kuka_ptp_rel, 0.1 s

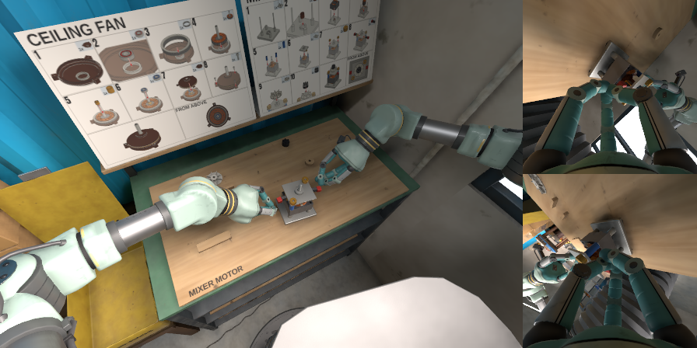R joints 68 39 -84 78 -81 75 -40, 515 -111 103, -16 69 -70, -77 -54 -35, 5, tips 0 1 144, 9 -14 145, 14 4 140. L joints 69 45 -94 108 94 -38 -130, 478 55 103, 16 -69 -70, 92 -15 36, 0, tips 0 1 143, 7 -4 146, -2 -8 146. Torso joints 392. Base. Camera 185 146 683, 56 -13 -82, -23 -97 -1

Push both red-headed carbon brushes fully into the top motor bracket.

R: PTP_REL {A1 0.05, A2 0.03, A3 0.00, A4 -0.40, A5 0.09, A6 0.30, A7 -0.50}
R: GRIP(0.2)
L: PTP_REL {A1 -0.06, A2 0.14, A3 0.03, A4 -0.04, A5 0.21, A6 0.01, A7 -0.32}
L: GRIP(49.3)
L: SET_thumb({thumb_x 0.0, thumb_y 4.4, thumb_z 4.3})
L: SET_index({index_x 3.4, index_y -2.8, index_z 8.5})
L: SET_middle({middle_x -3.6, middle_y -3.6, middle_z 8.3})
